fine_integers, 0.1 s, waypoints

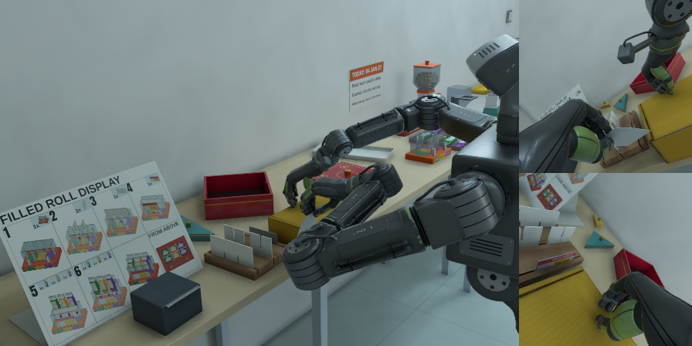R 611 -62 91, 7 4 -100, 93 36 8, 11, tips 15 34 124, 21 61 126, 4 60 125, -12 61 122, -28 63 109. L 453 92 160, 49 5 -87, -86 -10 -50, 0, tips 15 -42 123, 22 -56 123, 4 -57 122, -12 -58 120, -27 -63 110. Base. Camera -253 1196 740, 59 -74 -34, -79 -61 -5
61143,-6166,9065,17507,25616,1086,1131,1499,3421,12439,2078,6062,12569,390,6042,12528,-1228,6116,12160,-2794,6280,10944,45315,9186,16040,-20235,18131,-4863,0,1452,-4176,12346,2167,-5586,12307,405,-5723,12236,-1165,-5830,11997,-2724,-6274,10965,0,0,0

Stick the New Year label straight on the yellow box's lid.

60846,-6320,9445,17508,25633,1081,1123,1438,3435,12443,2080,6086,12561,389,6025,12520,-1229,6111,12162,-2773,6270,10932,45323,9156,16026,-20220,18049,-4941,90,1477,-4207,12342,2161,-5525,12386,404,-5751,12304,-1164,-5836,11994,-2718,-6279,10963,-4,-3,-3
